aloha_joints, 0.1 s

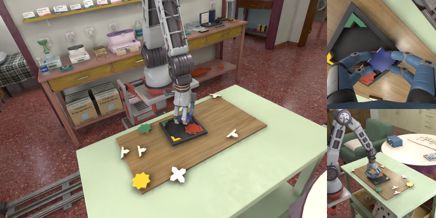R joints 9 18 137 1 25 -138, 670 -56 33, 1 0 -100, -63 78 0, 39, tips 18 -28 131, 18 27 131, -18 27 131, -18 -27 131. Torso joints 336. Base. Camera 1244 -395 557, -76 32 -57, 46 88 -12
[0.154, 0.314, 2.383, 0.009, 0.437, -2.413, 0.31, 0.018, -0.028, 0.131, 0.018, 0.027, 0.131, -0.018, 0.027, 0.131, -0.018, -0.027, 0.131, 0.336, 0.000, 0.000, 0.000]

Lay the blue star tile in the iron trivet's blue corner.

[0.154, 0.324, 2.385, 0.009, 0.425, -2.413, 0.19, 0.018, -0.023, 0.129, 0.018, 0.019, 0.128, -0.018, 0.019, 0.128, -0.018, -0.019, 0.128, 0.336, 0.000, 0.000, 0.000]
